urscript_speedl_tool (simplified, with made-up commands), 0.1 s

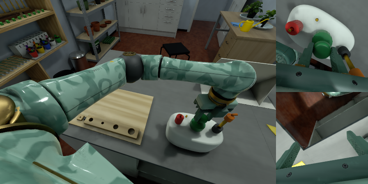R 369 409 -57, 0 100 0, -82 0 57, 110. L 255 409 240, 0 100 1, 100 0 4, 38. Base. Head 35 47. Camera 597, 0 73 68, 100 0 0

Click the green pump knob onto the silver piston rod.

right: speedl(in_tool([0.000, 0.000, 0.000, 0.00, 0.00, 0.00]), a=5)
right: rq_move(0)
left: speedl(in_tool([0.001, -0.002, -0.045, 0.00, 0.00, 0.00]), a=5)
left: rq_move(190)
set_base([0.000, 0.000, 0.00])
set_head([0.00, 0.00])
